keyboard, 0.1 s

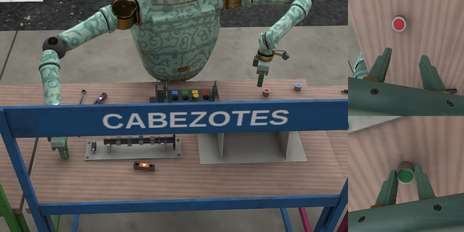R -414 1332 1140, 0 100 1, 2 1 -100, 29. L 388 1259 1497, -1 100 0, -24 0 -97, 48. Base. Camera 1359, 1 70 71, 100 -1 0

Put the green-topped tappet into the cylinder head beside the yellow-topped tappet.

R> x4 L> d9 f8 w2
